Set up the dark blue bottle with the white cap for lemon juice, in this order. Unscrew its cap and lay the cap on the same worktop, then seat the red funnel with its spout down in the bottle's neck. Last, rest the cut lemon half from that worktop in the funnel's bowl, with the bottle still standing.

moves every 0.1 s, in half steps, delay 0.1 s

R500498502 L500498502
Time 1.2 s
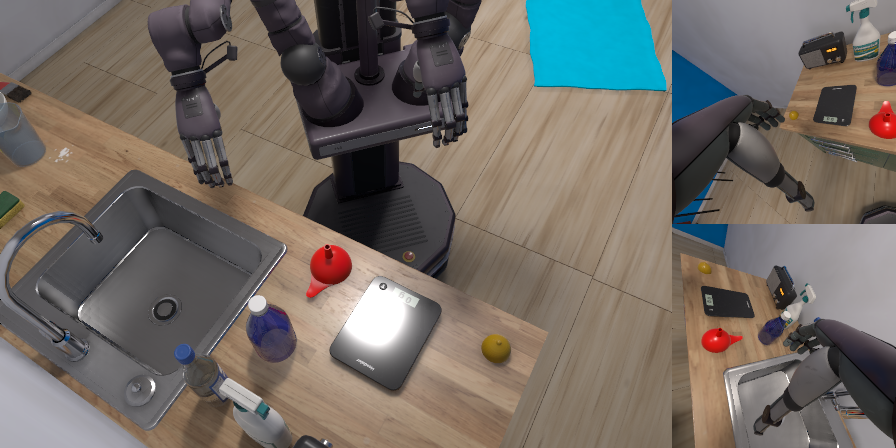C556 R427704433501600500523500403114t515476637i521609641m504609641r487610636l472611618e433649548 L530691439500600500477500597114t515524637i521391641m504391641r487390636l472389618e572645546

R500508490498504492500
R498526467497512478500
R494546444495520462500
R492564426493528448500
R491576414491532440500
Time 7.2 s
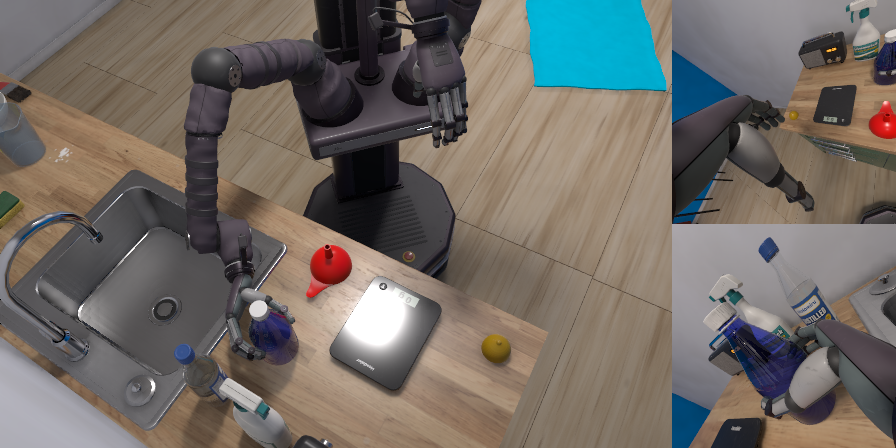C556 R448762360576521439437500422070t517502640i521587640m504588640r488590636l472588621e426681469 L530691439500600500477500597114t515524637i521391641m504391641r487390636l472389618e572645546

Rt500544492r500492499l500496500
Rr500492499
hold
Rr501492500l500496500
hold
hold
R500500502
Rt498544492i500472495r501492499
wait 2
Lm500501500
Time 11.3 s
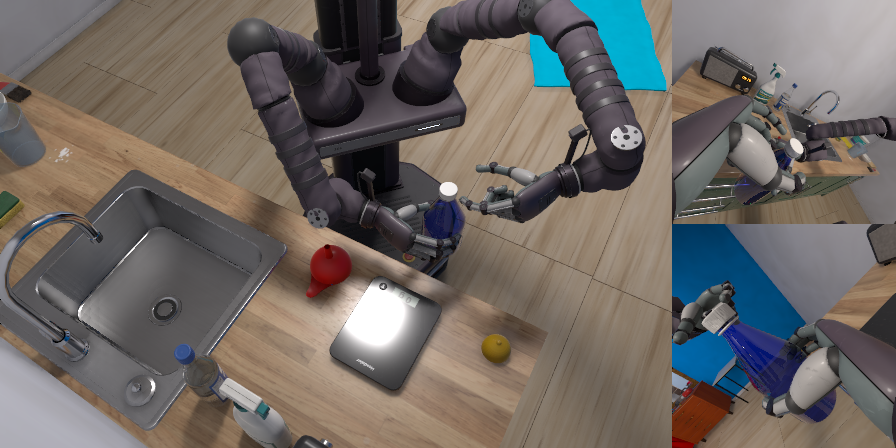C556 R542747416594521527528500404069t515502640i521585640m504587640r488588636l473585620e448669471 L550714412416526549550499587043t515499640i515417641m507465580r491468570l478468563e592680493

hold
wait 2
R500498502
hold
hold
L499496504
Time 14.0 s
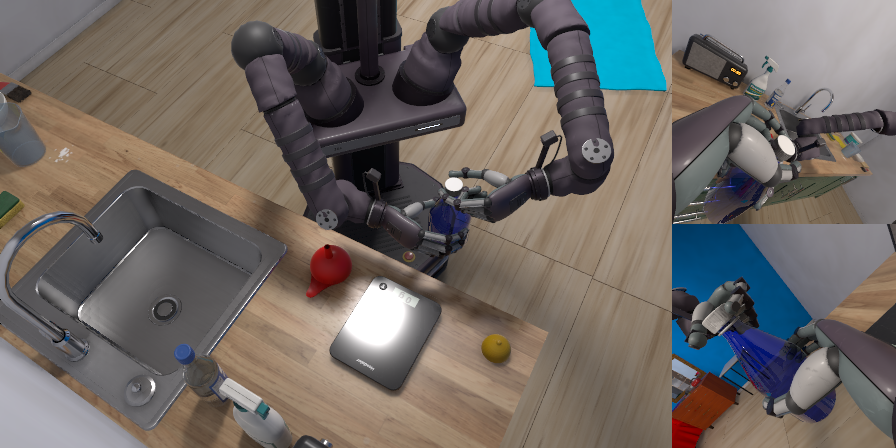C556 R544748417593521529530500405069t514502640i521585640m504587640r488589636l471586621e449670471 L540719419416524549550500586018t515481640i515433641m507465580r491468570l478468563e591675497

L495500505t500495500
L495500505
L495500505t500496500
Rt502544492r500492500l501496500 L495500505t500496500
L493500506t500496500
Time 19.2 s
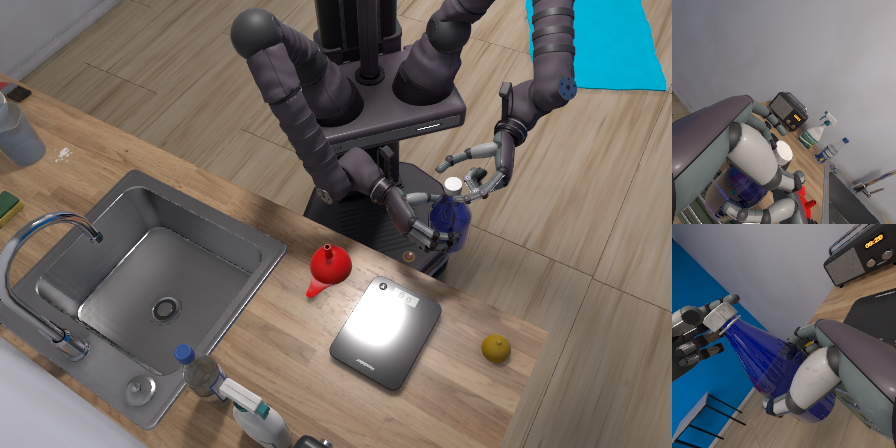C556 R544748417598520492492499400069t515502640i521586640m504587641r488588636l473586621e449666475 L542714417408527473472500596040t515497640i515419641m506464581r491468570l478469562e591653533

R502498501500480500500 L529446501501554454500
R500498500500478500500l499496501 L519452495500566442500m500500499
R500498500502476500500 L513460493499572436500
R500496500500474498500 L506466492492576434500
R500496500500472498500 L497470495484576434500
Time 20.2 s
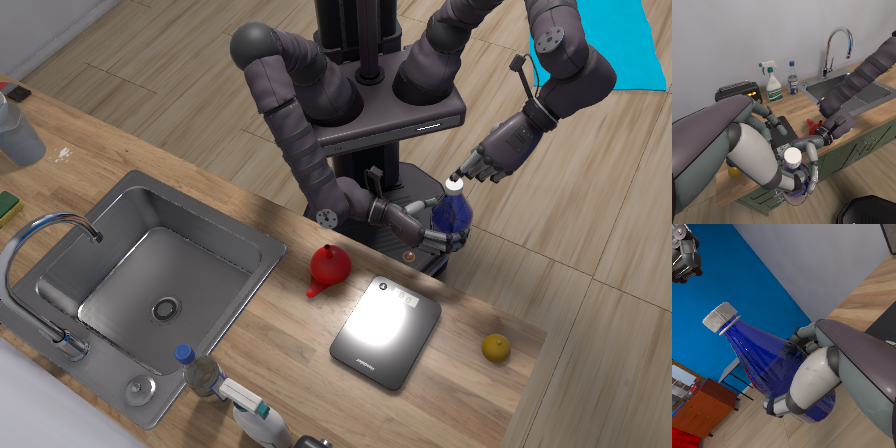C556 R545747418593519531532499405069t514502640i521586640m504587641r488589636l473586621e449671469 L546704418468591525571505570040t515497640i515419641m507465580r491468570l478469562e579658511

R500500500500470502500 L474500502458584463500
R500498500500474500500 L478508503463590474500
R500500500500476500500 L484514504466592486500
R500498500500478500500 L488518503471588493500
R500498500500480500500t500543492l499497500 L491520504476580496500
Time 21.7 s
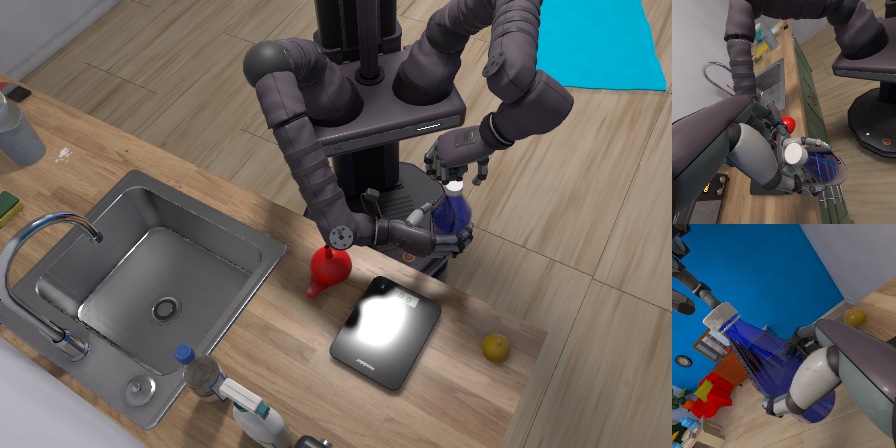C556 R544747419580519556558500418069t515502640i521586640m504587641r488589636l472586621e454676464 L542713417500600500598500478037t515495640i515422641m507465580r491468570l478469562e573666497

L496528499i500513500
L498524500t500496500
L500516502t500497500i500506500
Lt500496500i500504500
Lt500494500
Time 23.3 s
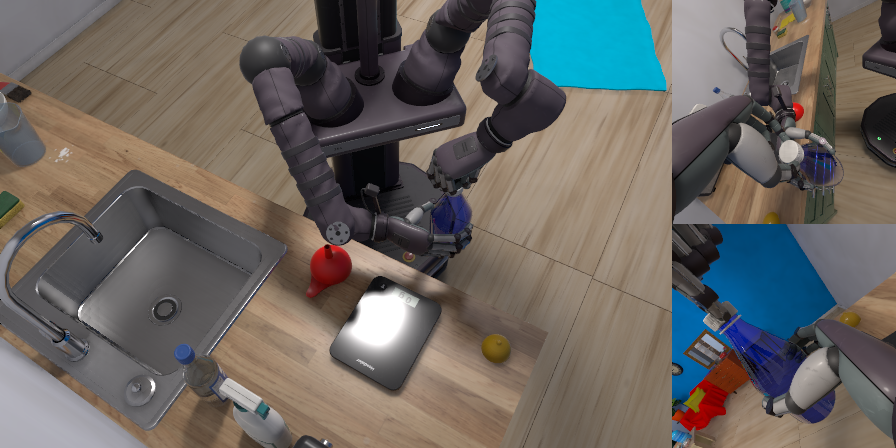C556 R544747419586520547548500412069t515502640i521586640m504587641r488588636l472585621e452674466 L541717416502600503596497527016t514482639i516439640m507464569r491466561l478466554e573659507

R499498504500522500500 L501498504497402497500t503485497i501515494r500499497l500499497
R499498504502522501500l501497500 L500498502495402497500t503481496i501519493m500499498
R499498502502524501500 L500498502495400497500t503479496i502521492m500499499r500499498
R499498504502524500500 L499496502495402497500t503478495m500499499
R499498504500522500500 L499496504495402497500
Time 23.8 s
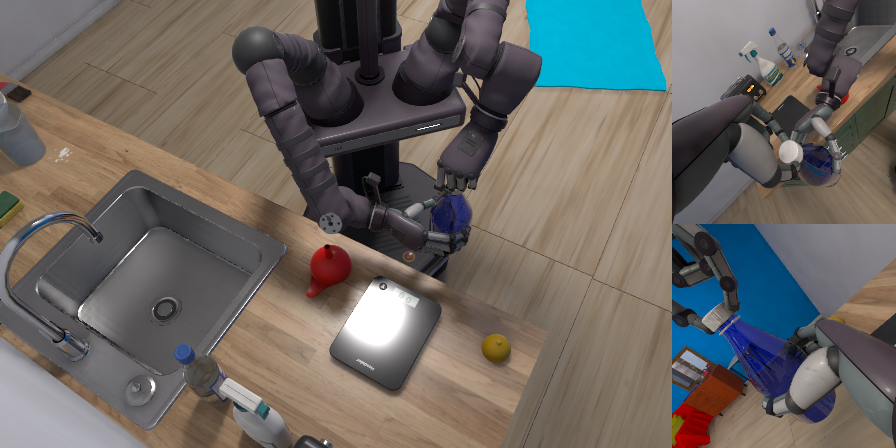C556 R545747418592520533534500406069t515502640i521586640m504587641r488588636l472586621e449671469 L542717416502600503560496580016t515482639i515439640m507463566r491464558l478465552e570650524

R499498504500522500500 L499496502495402497500t503479495i503520492
R499498504502522501500 L499496502497402497500t503480496i503520493l499499500
R499498504502524501500 L497498503497402497500e419488524
R499498504502524501500 L497498503497402495500
R499498504500522500500 L497496503497400495500
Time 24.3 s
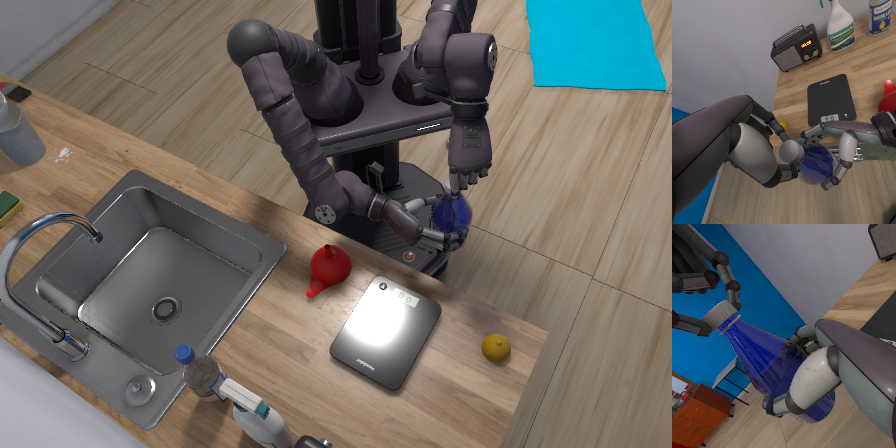C556 R545747418596520518518501402069t515502640i521585640m504587641r488589636l472586621e447669472 L542717416501600504493497600016t515481639i516438640m507462566r491464558l477464552e557646531

R501498504502522500500 L499496502497400495500t502482496i501519493
R501498504500522500500 L499496502497400495500i501518493
R503498503502522501500 L499496504497400495500t503483497
R501498506500522502500 L499496504499400494500t503484497i503517494
R503498505500522502500 L499496504499400496500t502484497i503516494
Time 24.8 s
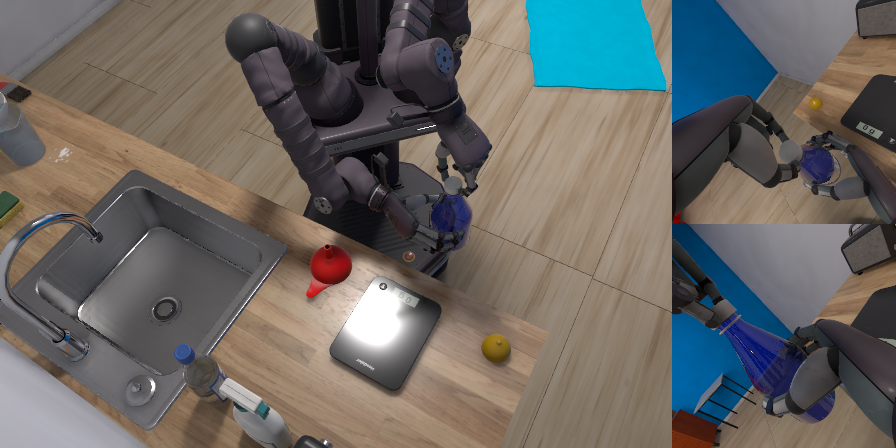C556 R544747418598520502502501400069t515502640i521586640m504587641r488589636l472585621e447667474 L542717416501600502428499570016t516482639i515439640m507462566r491464558l477464552e536650527

R503498505500524502500 L499496502499402496500
R503500505500524500500 L499498502499402496500i501517494
R501500506500522500500e507498502 L497498503499404496500t502481496i502519493
R501500506500518502500 L497498503499418496500t502480496i502519493
R501500504500514502500 L497498503500436498500
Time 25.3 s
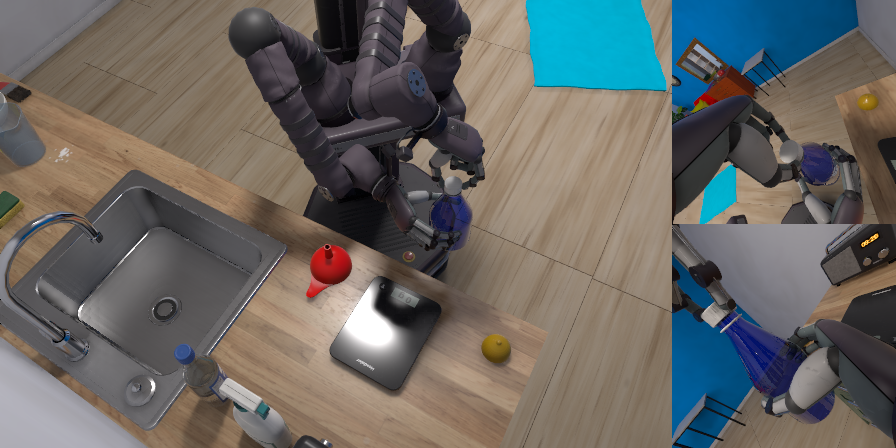C556 R544747417597521486485502401069t517502640i521586640m504587641r488588636l472585621e448665475 L542716416502600502400502508016t516482639i516439640m507462566r491464558l477464552e521662513

L499494504502462500500t501481496
R503498503500504500500 L501490504
L501480504
Rt498543492 L501472504t501482496i501518493
L500464502500500500500
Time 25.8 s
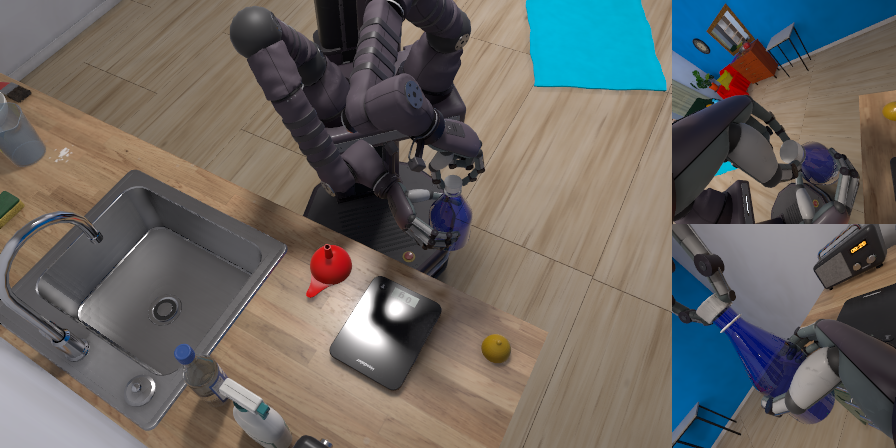C556 R544747417596521483482502402069t516502640i521586640m504587641r488588636l472585621e449665476 L541714416502600503400502491016t516482639i515439640m507462566r491464558l477464552e520666507

R500498502 L500464502
L500472502
Lt501483496i503517494
hold
hold
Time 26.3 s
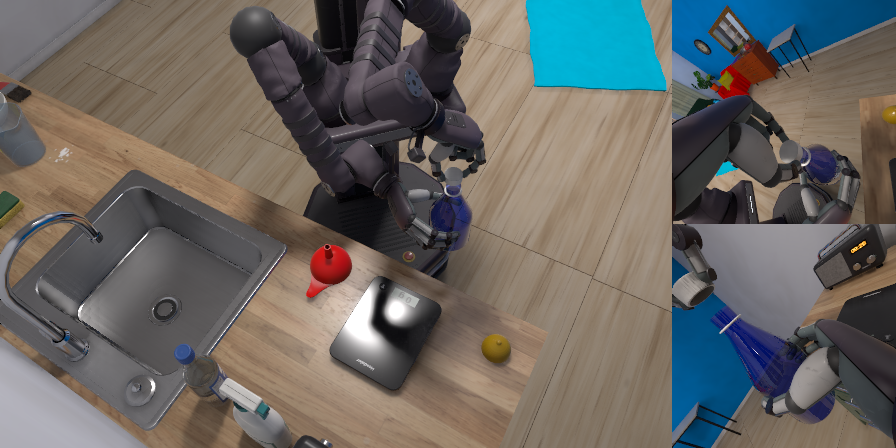C556 R544747417596521483482502402069t516502640i521586640m504587641r488588636l472585621e449665476 L541709416502600503400502491016t516482639i515439640m507462566r491464558l477464552e521666506

hold
Lt501481496i502519493
Lt501480496
L505498503i502520493
hold
Li503519493
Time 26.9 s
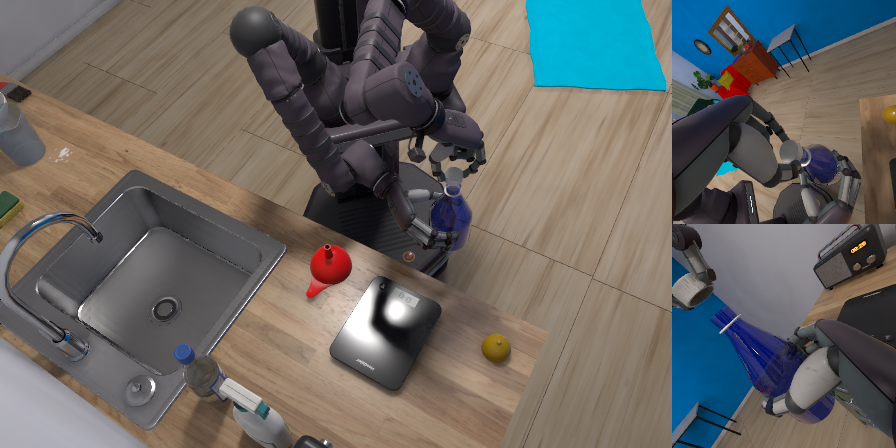C556 R544747417596521483482502402069t516502640i521586640m504587641r488588636l472585621e449665476 L541709416502600503400502491016t516482639i515439640m507462566r491464558l477464552e521666506

Lt501482496i503518493
Lt500484497i502516494
Rt497543492r501492499
hold
R487494491500502500500 L520500499500506500500
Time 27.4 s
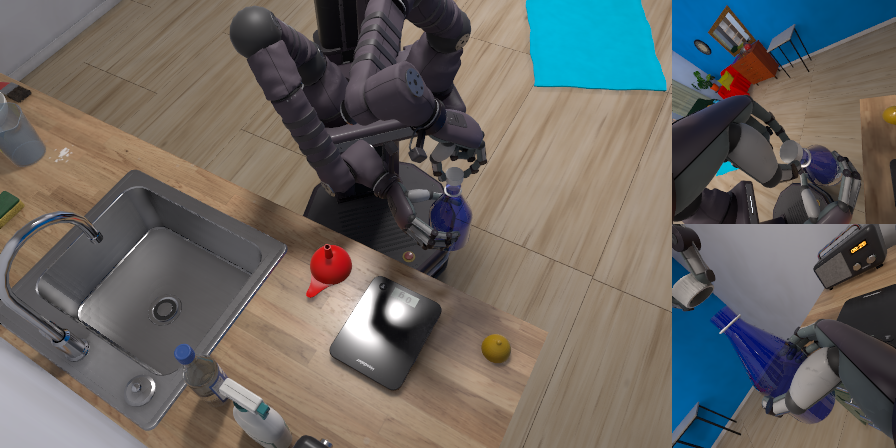C556 R544747417596521483482502402069t515502640i521586640m504587641r488589636l472585621e449665476 L542709416502600503400502491016t516482639i515439640m507462566r491464558l477464552e521666506

R464488470500508500500 L551502489500520500500
R433482445498514500500 L589504478498534500500
R407476426498518500500 L620508468498548500500
R389474412499520502500 L631520455498560500500i502515495
R378476409500522502500 L624540442500570500500t501484497
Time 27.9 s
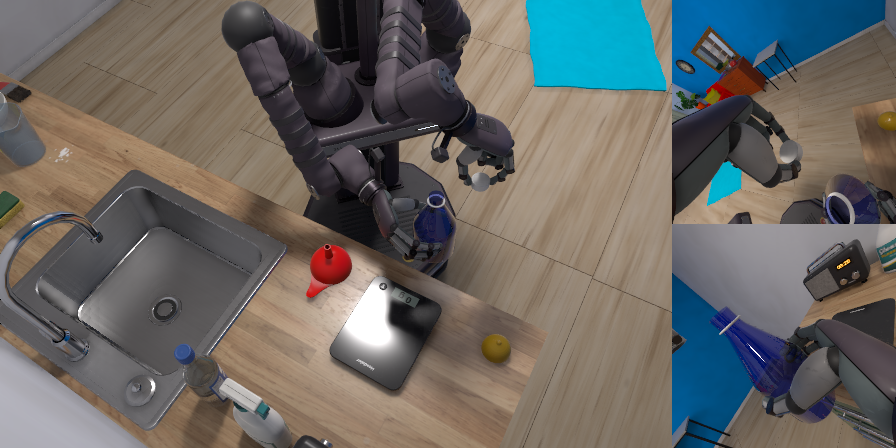C556 R530744405594521474473501404069t515502640i521586640m504587641r488589636l472586621e443663479 L559710411502600502401502516016t516482639i515439640m507462566r491464558l477464552e530661509

R372480408500524502500 L596566429500578500500
R369486411500524502500 L558590418498580500500
R365492414498524500500 L518606413496576499500
R362498419498526500500e465512499 L482616412496570501500
R360506426498526500500 L454620415496562501500
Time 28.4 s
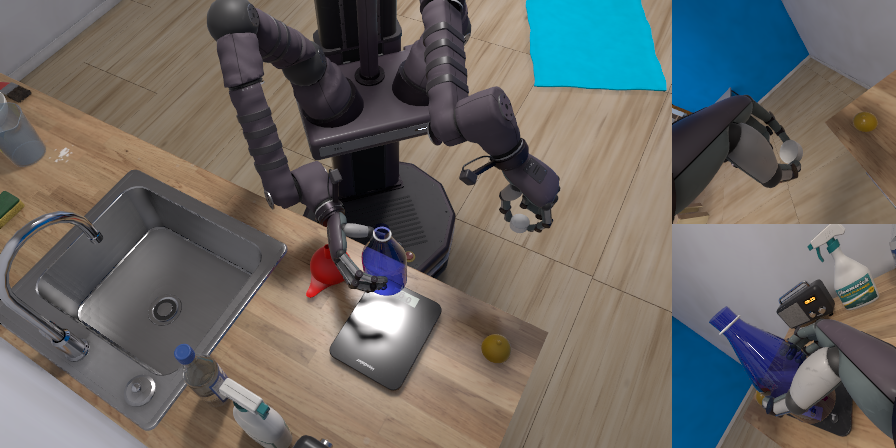C556 R502742385588522458456501410069t515502640i521586640m504587641r488589636l472586621e436663482 L571729393503600501424502565016t516482639i515439641m507462566r491464558l477464552e541661504

R359512430499526502500 L437620419499556502500
R358518436499526502500 L421620425499550502500
R356524441499526502500 L414616429499544504500
R357530447499524502500 L416610434499540504500
R358536453500524500500 L421600441499534504500
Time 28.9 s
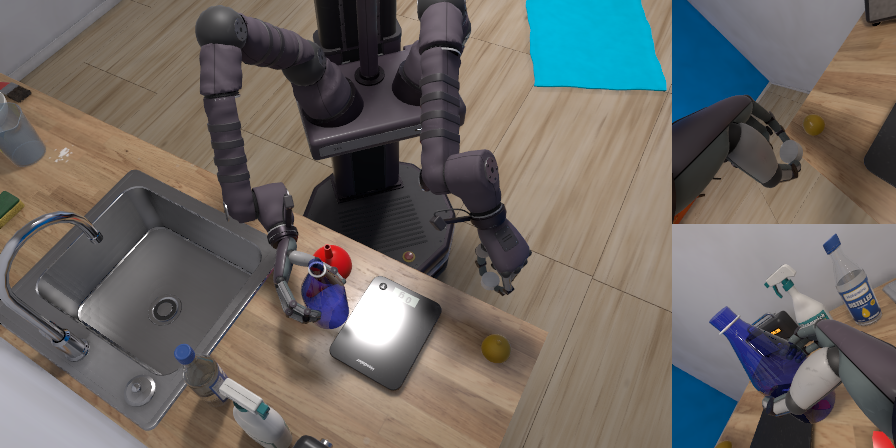C556 R470746370578522442441499420069t515502640i521586640m504587641r488589636l472586621e430668480 L555754377502600501453500588016t516482639i515439641m507462566r491464558l477464552e540673491

R372538460500522500500 L437586454499528504500
R389536470500520500500t500543492m500487499 L455572468499520504500
R420534479498516500500 L473562482
R448538488 L488556493499506502500
R474540494 L494554500
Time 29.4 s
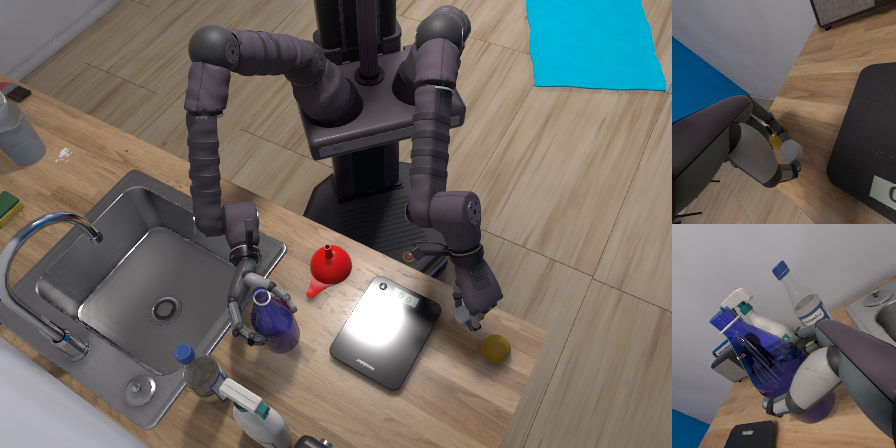C556 R448754362570522432431499428069t515502640i521586640m504587641r488589636l472586621e426675475 L545770370500600501465499594016t516482639i515439641m507462566r491464558l477464552e539683483

R489544499500502502500 L500550500
R498534500 L500540502498500500500
L502522501
R501508504500502500500 L501508504
hold
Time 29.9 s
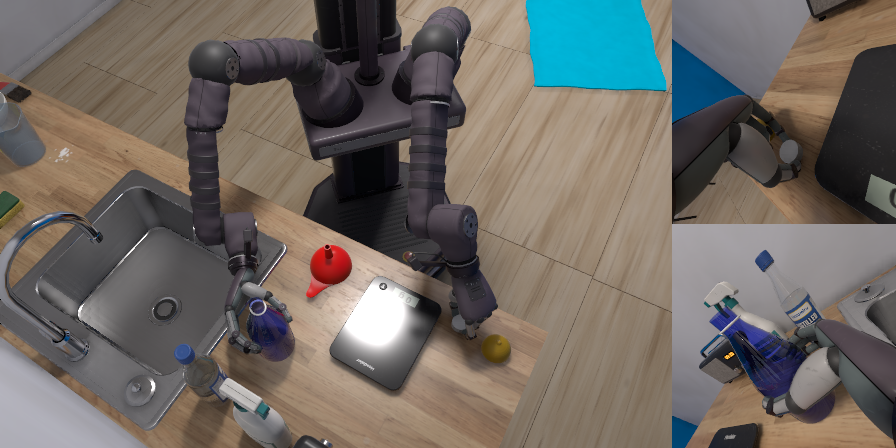C556 R446761362569523432430499429069t515502640i521586640m504587641r488589636l472586621e425679471 L545778369500600500466500594016t516482639i515439641m507462566r491464558l477464552e537686481

R503498503
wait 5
R502496501
hold
hold
Rt499522498i500486498m500493499r500496500l500498500 Lt500492499i500508498
Rt499500500i500500501m500499500r500500501l500500501 Lt499500500i500501500
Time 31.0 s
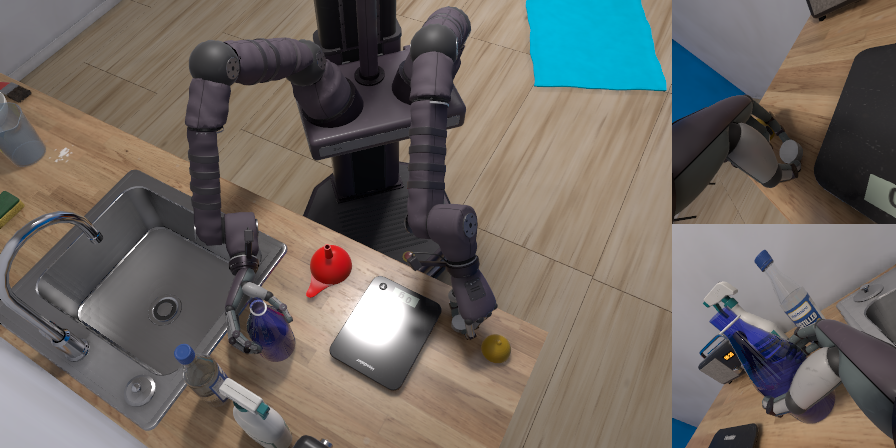C556 R446761362569523431430499429069t515502640i521586640m504587641r488589636l472586621e426679471 L545778370500600500466500594017t516482639i515439641m507462566r491464558l477464552e537686481

Rt500498500i500502500m500502500r500502500l500502500 Lt500502500i500498500
Rt500496500i500504500m500504500r500504500l500504500 Lt500504500i500496500
Rt500489499i500509499m500510499r500510499l500511499 Lt500510500i500488500m500501503r500501503l500501502
Rt500479498i500522499m500523499r500520499l500521498 Lt500522500i500476499m500502508r500502506l501502505
Rt500479497m500518500r500516499l500520497 Lt500517500m500503509r500502506l501502505
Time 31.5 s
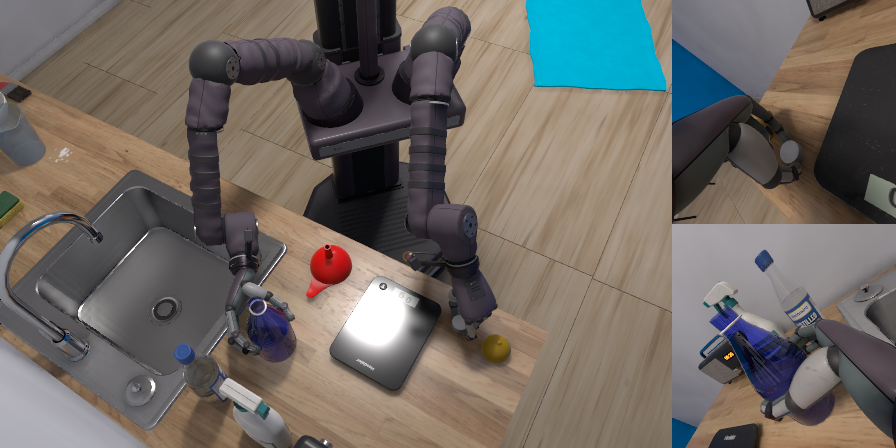C556 R446761362569523431430499429088t515492640i521594640m504595641r487597636l472595621e426679471 L545778370500600500466500594029t515490640i515429641m507463567r491465559l477465553e537686481

Rt500488498i500511500m500510500 Lm500501509r500501507l500501506
Rr500502500 Li500497500m500500506r500502506l500502505
Lr500501505l500502505
Lm500500502r500501503
hold
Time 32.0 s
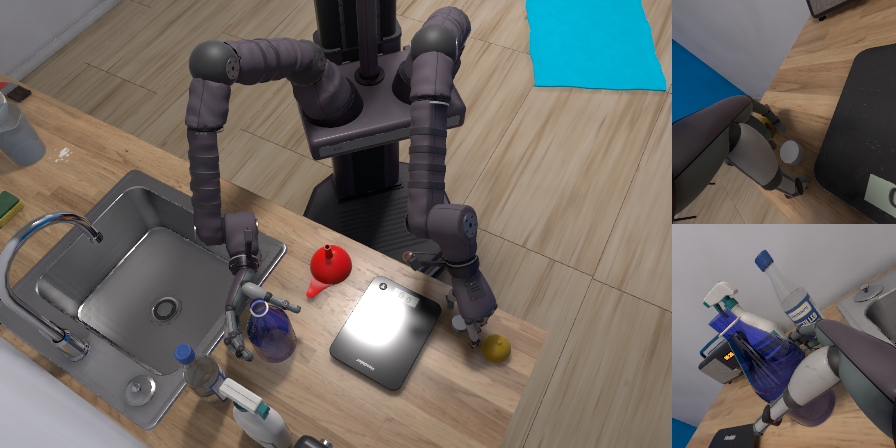C556 R446761362569523431430499429114t515475637i521610640m504610641r487610636l472611618e426679471 L545778370500600500466500594050t515504640i515412640m507465579r491468569l477468562e537686481

hold
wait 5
R493496512 L502494501
R477492524 L500486502
R459490541 L501478504
R446486555 L501470504
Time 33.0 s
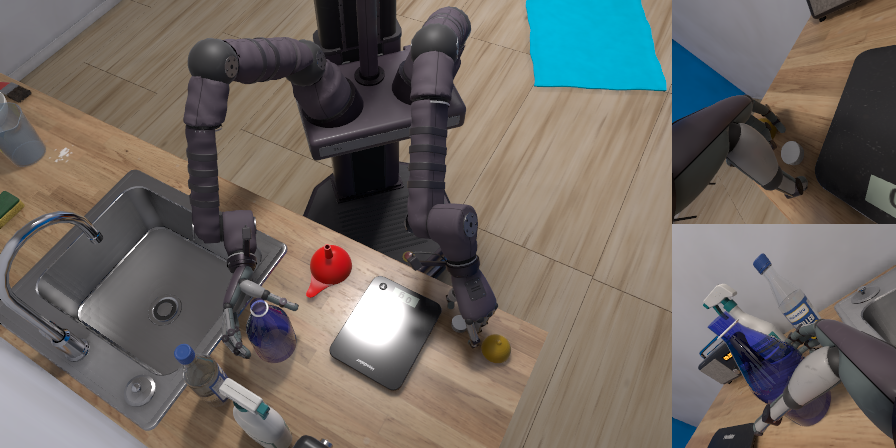C556 R443761365569523431430499429114t515475637i521609640m504610641r487610636l472611618e424677473 L545776369500600500466500594050t515504640i515412640m507465579r491468570l477468562e537686482

R439474569498496500500 L501462504
R435454580495492505500 L502454501
R444428590485482514500 L505446503
R466400597471468526500 L506442507499498502500
R495388596466454535500 L509436510499496502500
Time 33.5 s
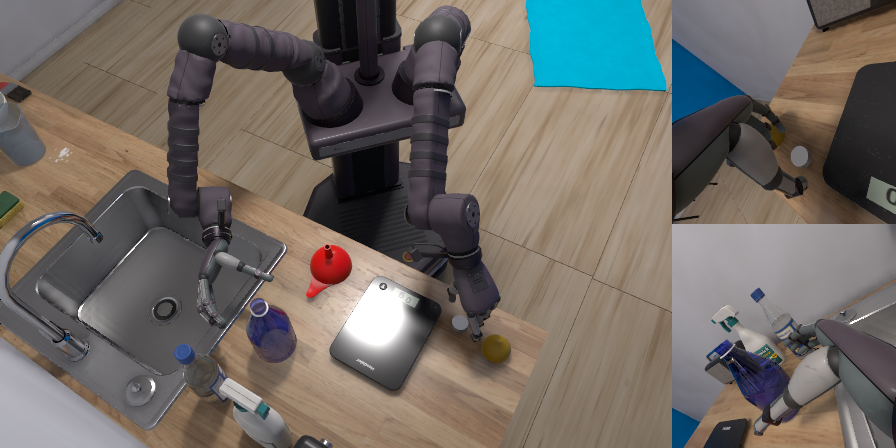C556 R431750381573523436436489424114t515475637i521609641m504610641r487610636l472611618e420669485 L546767370500600500465500594050t515504640i515412640m507465579r491468570l477468562e539682484

R515390593466444544500 L512430514497492505500
R531406583472438546500 L515428519498490507500
R545428571479434547500 L518428522496490507500
R558456558489432546500 L520428524496488509500
R569484545499428544500 L522430523496488509500
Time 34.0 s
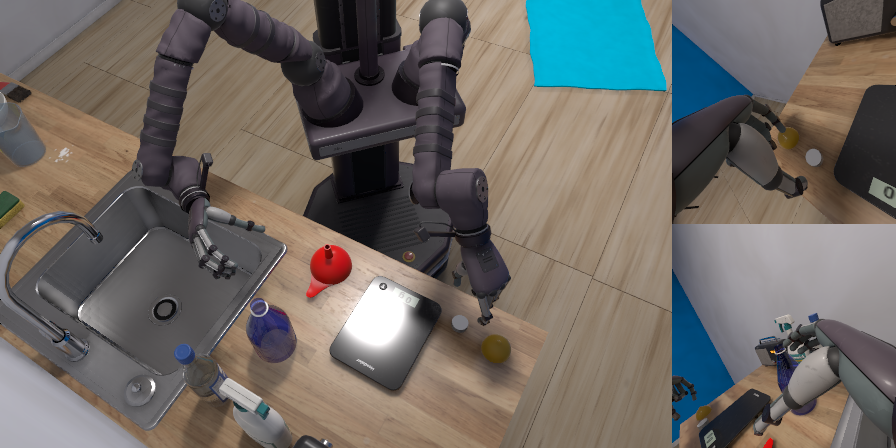C556 R438733400585539465482459410114t515475637i521609641m504610641r487610636l472611618e422661497 L548752373495600497459501591050t515504640i515412640m507465579r491468570l477468562e542673490

R580510530508428541500 L520430522496488507500
R589534517515426537500 L520434522496490507500
R593554508520426532500 L517440520496490507500
R597570499525428527500 L517444518498490507500
R591574494526434522500 L515452517497492505500
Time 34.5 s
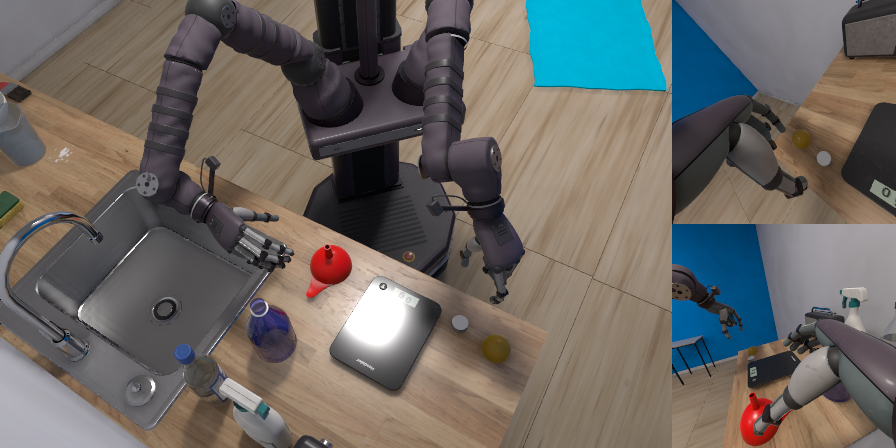C556 R456742406577561516541472413114t515475637i521609641m504610641r487610636l472611618e427665485 L552739377490599493452501588050t515504640i515412640m507465579r491468570l477468562e545666496

R581570492523444517500 L512458516497494505500
R559550496517460512500 L510468514
R535528500 L506480509499496502500
R515510502503492503500
L501496504
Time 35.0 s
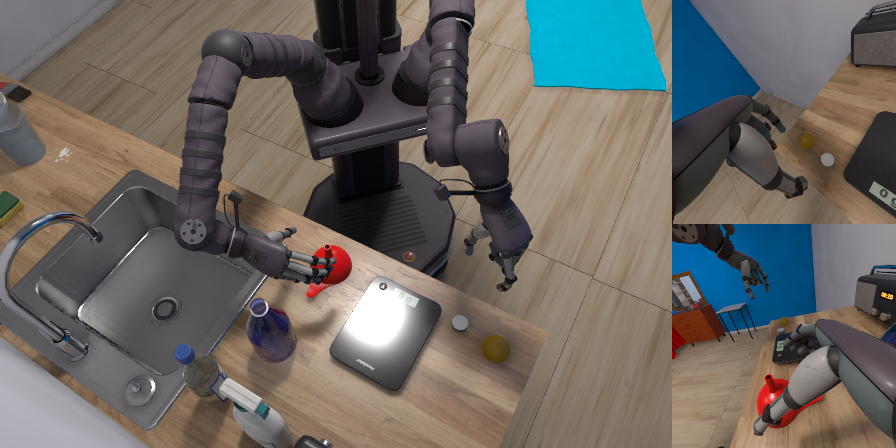C556 R466752406564563544565486425114t515475637i521609641m504610641r487610636l472611618e433674472 L553733378488599491449501586050t515504640i515412640m507465579r491468570l477468562e546664499

hold
hold
R513524509
R523550517
R531574523
R532578523
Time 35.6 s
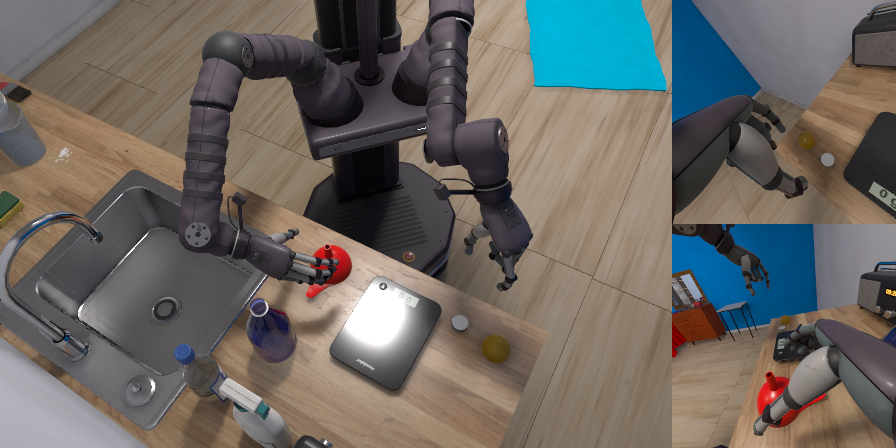C556 R469758407564564544565486426114t515475637i521609641m504610641r487610636l472611618e434675470 L553733378488599491449501586050t515504640i515412640m507465579r491468570l477468562e546664499

R528572520
R520562516
R514552513
R511544510
R508528506
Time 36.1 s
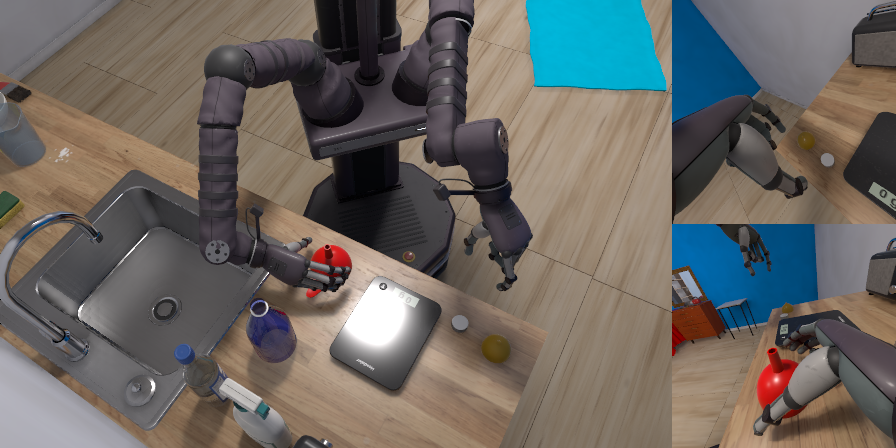C556 R473772411564563544565486425114t515475637i521609641m504610641r487610636l472611618e434680466 L553733378488599491449501586050t515504640i515412640m507465579r491468570l477468562e546664499

hold
R500502502
hold
hold
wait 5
Rt500508502i500495500m500495499r500495500l500496502
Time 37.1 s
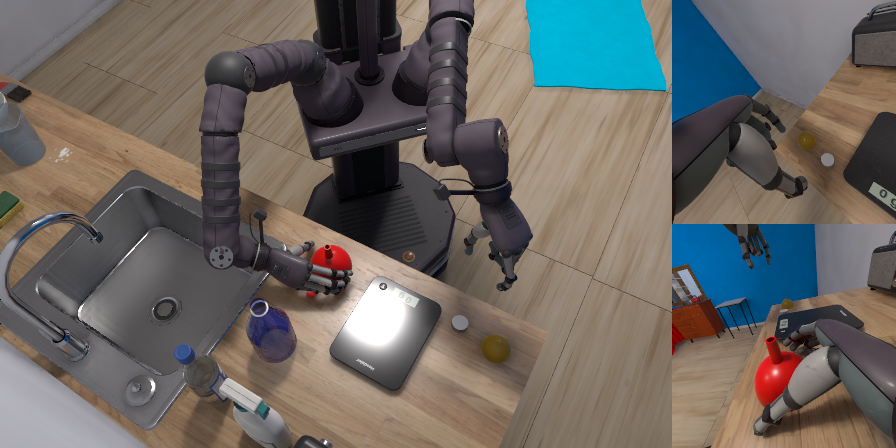C556 R474775411564564544565486425114t515475637i521609641m504610641r487610636l472611618e433681465 L553733378488599491449501586050t515504640i515412640m507465579r491468570l477468562e546664499

hold
Rt500509502i500495500m500495500r500495500
Ri500495500m500494500r500495500l500493501
Ri500495500m500494500r500495500
Ri500495500m500495500r500495500l500495500
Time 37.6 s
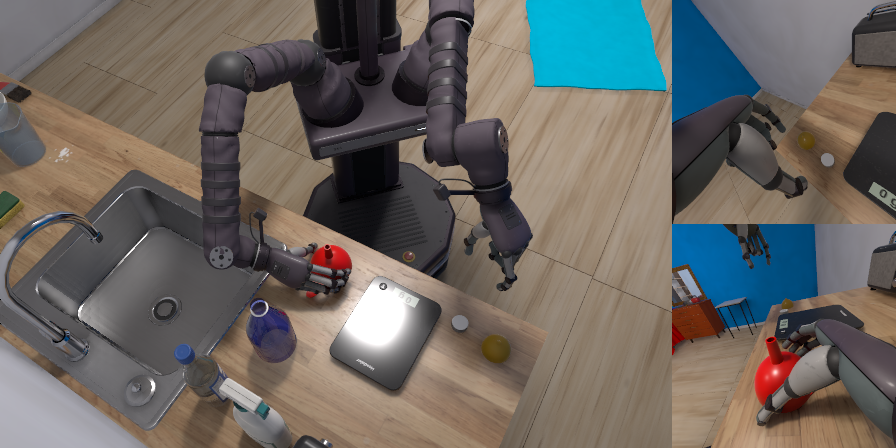C556 R474775411564564544565486425101t515485640i521601640m504601640r488602636l472601621e433681465 L553733378488599491449501586050t515504640i515412640m507465579r491468570l477468562e546664499

Ri500495500m500495500r500495500l500496500
Ri500495500m500495500r500495500l500496500
Rt500495499i500495500m500495500r500495500l500496500
Ri500495500m500495500r500495500l500496500
Ri500495500m500495500r500495500l500496500
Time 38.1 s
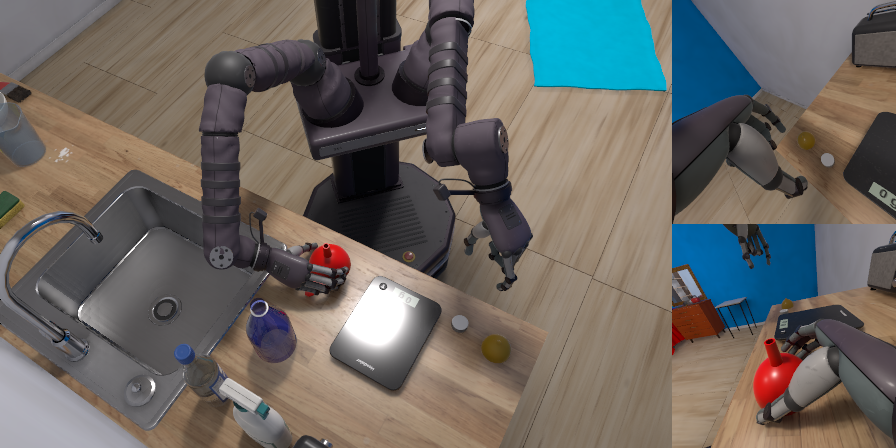C556 R474775411564564544565486425097t515482640i521593640m504594640r488594636l472595621e433681465 L553733378488599491449501586050t515504640i515412640m507465579r491468570l477468562e546664499

Ri500495500m500495500r500495500l500496500
Ri500495500m500495500r500495500l500496500
Ri500495500m500495500r500495500l500496500
Ri500495500m500495500r500495500l500496500
Ri500495500m500495500r500495500l500496500
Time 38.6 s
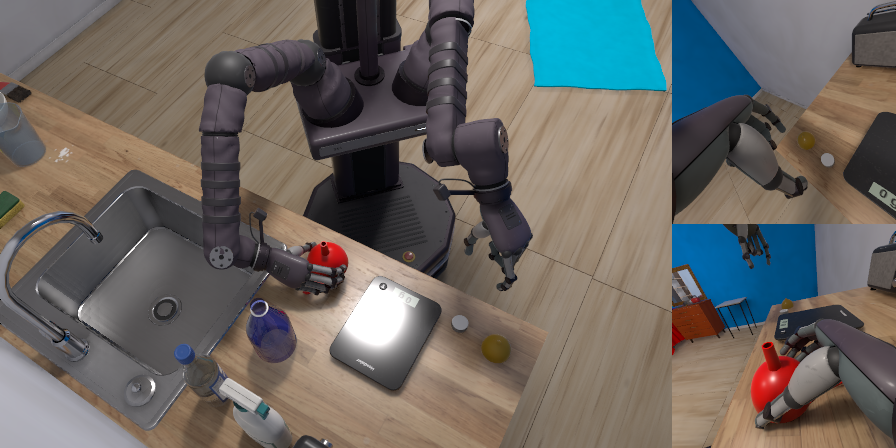C556 R474775411564564544565486425089t515481639i521585640m504586640r488586636l472588621e433681465 L553733378488599491449501586050t515504640i515412640m507465579r491468570l477468562e546664499

Ri500495500m500500501r500495500l500496500
Ri500495500m500501500r500495500l500496500
Ri500495500r500495500l500496500
Ri500495500r500501500l500496500
Ri500495500r500501500l500496500
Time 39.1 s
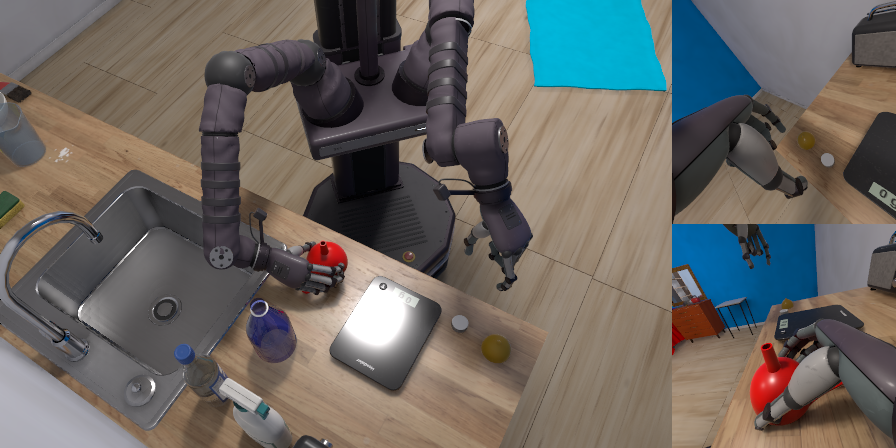C556 R474775411564564544565486425088t515479639i521578641m504586640r488582636l472582621e433681465 L553733378488599491449501586050t515504640i515412640m507465579r491468570l477468562e546664499

Rt500504501i500499500m500499500r500499500
Rt500509503i500497500m500498500r500499500
Rt500514504i500495499m500497500r500498500
Rt500515504i500493499m500497500
Ri500492498m500496499
hold
Rt499512503r500497499
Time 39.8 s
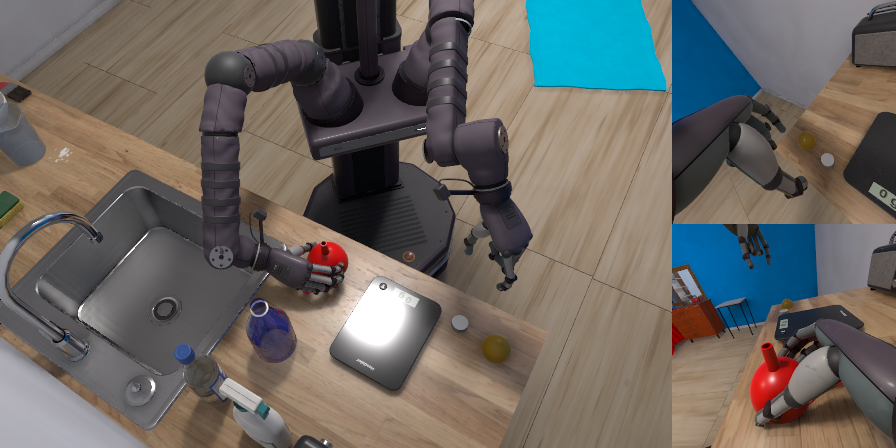C556 R474775411564564544565486425084t516483640i521578640m504584640r487582636l472580621e433681465 L553733378488599491449501586050t515504640i515412640m507465579r491468570l477468562e546664499

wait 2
R501472504
R503444503502500500500
R511410501516502496500
R519396501531506490500
R531400501551510483500
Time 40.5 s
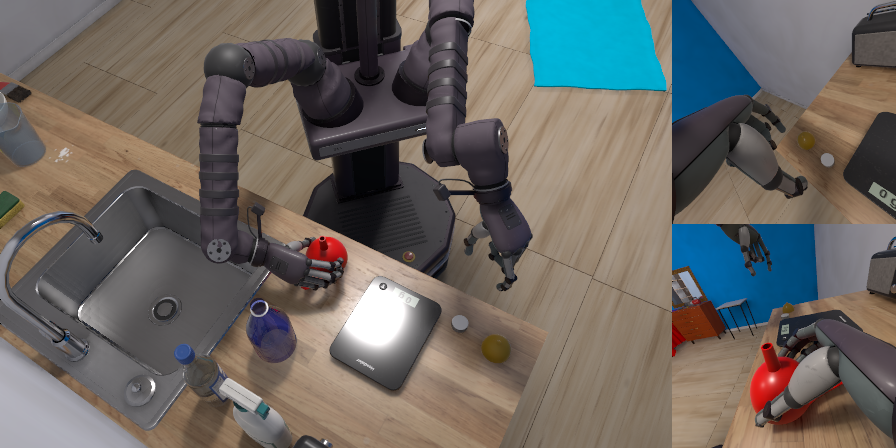C556 R474765411565561546564489424084t516482640i521578640m504584640r487582636l472580621e434676469 L553733378488599491449501586050t515504640i515412640m507465579r491468570l477468562e546664499

R538412503568512477500
R539424501580514472500
R536428497583514469500
R527430493583514469500
R520430489582514465500t498512503i499492499m500497500r501498500
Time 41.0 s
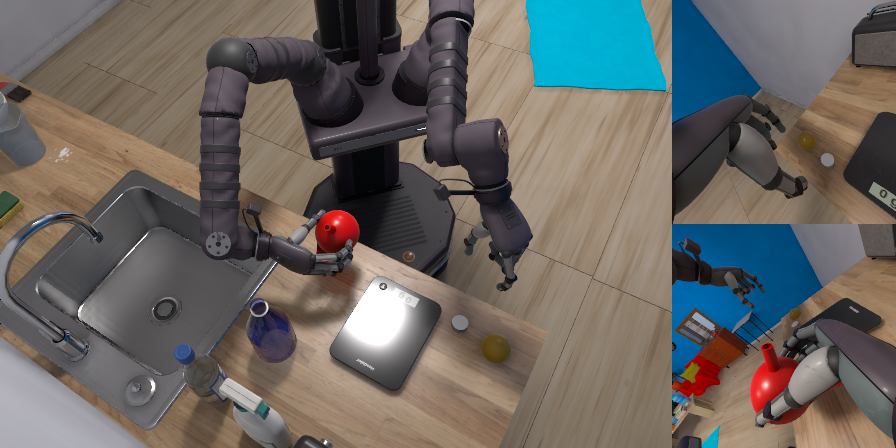C556 R482745411577519560558518420084t516482640i521578640m504584640r487582636l472580621e435677468 L553733378488599491449501586050t515504640i515412640m507465579r491468570l477468562e546664499

R513432484582512463500e497518486
R505432480581512461500
R496432476581510461500
R489434474579510460500
R482436469578508458500
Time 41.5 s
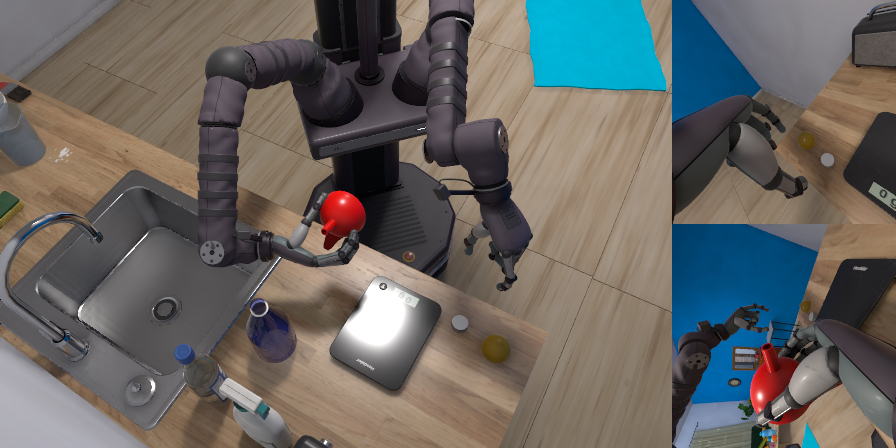C556 R484728406580463548560547435084t515483640i521578640m504585640r488583636l472580621e433680466 L553733378488599491449501586050t515504640i515412640m507465579r491468570l477468562e546663499

R477438465578508458500t500511503
R469442460580506457500
R462446456580504457500
R455450451578502456500
R448456447578500456500
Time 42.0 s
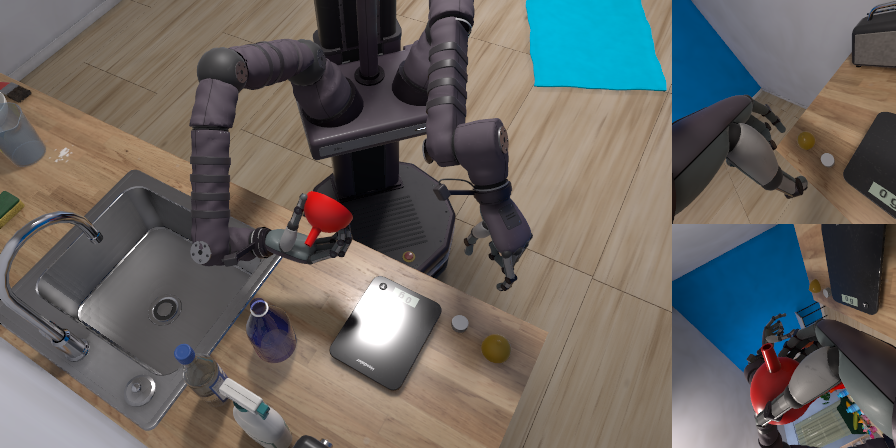C556 R477714396563423510574556463084t515482640i521578640m504584641r488583636l472580621e428681468 L553733378488599491449501586050t515504640i515412640m507465579r491468570l477468562e546664499

R441464445578498456500
R436472440578496458500
R428482435578496458500t501511503r500498500
R423488431578494458500
R419496430577492460500
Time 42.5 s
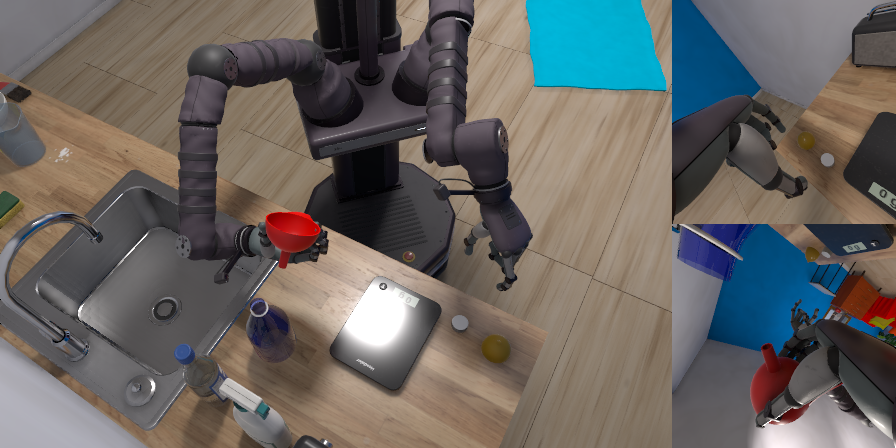C556 R462707380536415462591541493084t515482640i521578640m504584641r488582636l472580621e423681471 L553733378488599491449501586050t515504640i515412640m507465579r491468570l477468562e546664499

R419502430571492462500
R427504440562492468500
R442502450549494473500
R464500472531496484500e500504498
hold
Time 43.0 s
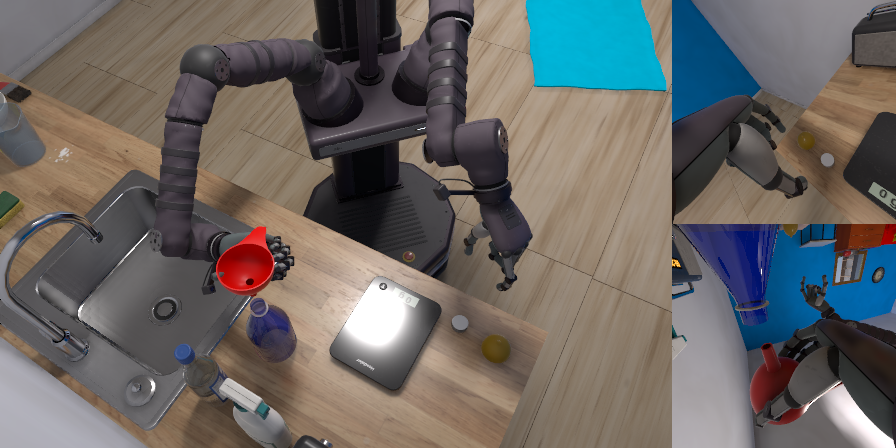C556 R445709364520434428598516512084t516482640i521578640m504584641r488582636l472580621e419682472 L553733378488599491449501586050t515504640i515412640m507465579r491468570l477468562e546664499

R498498499
hold
R502498501500500500500
hold
R503498503
hold
R503500505
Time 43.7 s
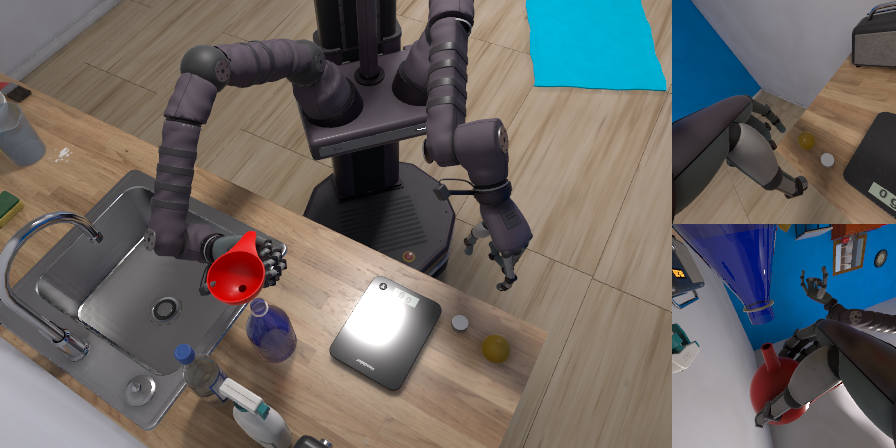C556 R444709363519436425598514513084t516482640i521578640m504584641r488582636l472580621e420682472 L553733378488599491449501586050t515504640i515412640m507465579r491468570l477468562e546664499

R514512505501500504500
R522528505501500506500
R522548505
R514560505
R505558505
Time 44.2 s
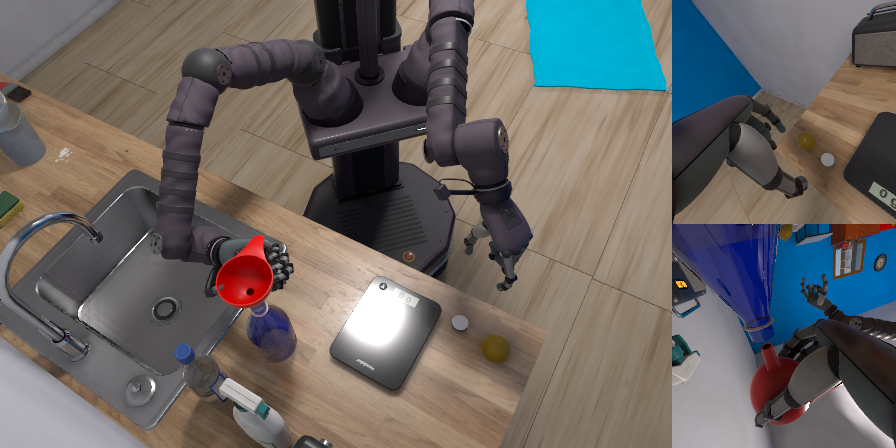C556 R447716363521437425598516513084t516482640i521578640m504584641r488582636l472580621e420684470 L553733378488599491449501586050t515504640i515412640m507465579r491468570l477468562e546664499

R503550503t499510503m500498500r500498500
R500538502
R502530501
R501518504
R503508503
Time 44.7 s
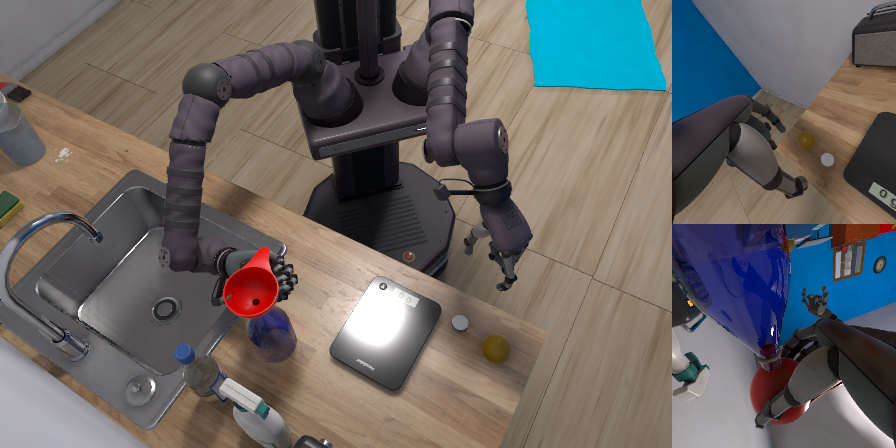C556 R447725363521437425598516513084t515482640i521578640m504584641r488582636l472580621e419690467 L553733378488599491449501586050t515504640i515412640m507465579r491468570l477468562e546664499

hold
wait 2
Rt500505502i500496500m500499500r500499500
Rt500499500i500499500m500499500r500499500
Rt500498499i500502500m500502500r500502500l500502500
Rt500497499i500504500m500505500r500505500l500505500
